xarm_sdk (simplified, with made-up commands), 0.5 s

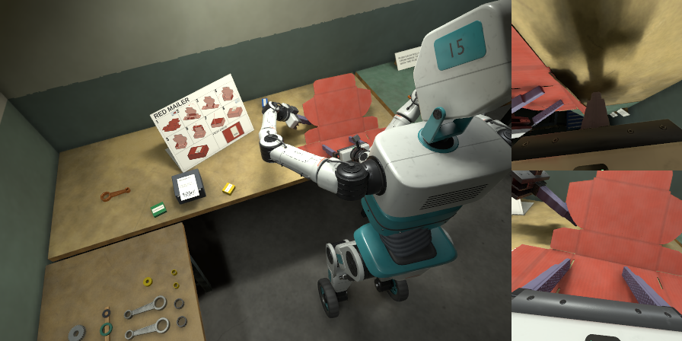R 480 57 819, 86 10 -50, 11 -99 0, 127. L 617 157 859, 16 -77 -61, 98 19 1, 0. Base. Camera -380 553 1895, 60 -6 -80, -20 -98 -7
right.set_servo_cartesian([480.4, 57.3, 818.7, 179.6, -60.1, 6.9])
right.set_gripper_position(842)
left.set_servo_cartesian([616.8, 156.8, 859.3, 179.3, 52.2, 100.5])
left.set_gripper_position(0)
base.move(0.0, 0.0, 0.0)

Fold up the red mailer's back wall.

right.set_servo_cartesian([487.2, 71.5, 804.2, 180.0, -57.0, 9.6])
right.set_gripper_position(850)
left.set_servo_cartesian([625.2, 176.0, 855.7, 179.7, 51.8, 102.7])
base.move(0.2, 0.1, 0.0)
